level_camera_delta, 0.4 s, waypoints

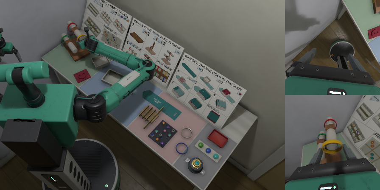R -414 1283 1255, -50 49 71, 82 0 58, 69. L -777 1159 980, 0 100 0, 100 0 -2, 110. Base. Camera 1456, -1 85 53, 100 1 0

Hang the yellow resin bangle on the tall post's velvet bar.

R480505530500501500491 L500500500 B500500500
